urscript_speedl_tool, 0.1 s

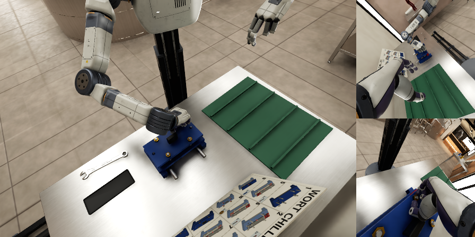R -71 661 421, 0 100 0, 45 0 89, 8, tips 17 31 106, 18 63 108, 6 44 74, -10 40 66, -21 39 59. L 245 398 609, 0 100 0, 78 0 63, 70, tips 15 -5 125, 24 -89 125, 6 -89 125, -10 -40 66, -22 -40 59. Base. Camera 745, -9 82 57, 99 10 0

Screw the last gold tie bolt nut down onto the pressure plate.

speedl(in_tool([0.000, 0.000, 0.000, 0.00, 0.01, 0.17]), a=5) # right
rq_move(244) # right
set_thumb([0.000, 0.000, 0.000]) # right
set_index([0.003, -0.014, 0.001]) # right
set_middle([0.000, 0.000, 0.000]) # right
set_ring([0.000, 0.000, 0.000]) # right
set_little([0.000, 0.000, 0.000]) # right
speedl(in_tool([0.000, 0.000, 0.000, 0.00, 0.00, 0.00]), a=5) # left
rq_move(68) # left
set_thumb([0.000, 0.000, 0.000]) # left
set_index([0.000, 0.000, 0.000]) # left
set_middle([0.000, 0.000, 0.000]) # left
set_ring([0.000, 0.000, 0.000]) # left
set_little([0.000, 0.000, 0.000]) # left
set_base([0.000, 0.000, 0.00])
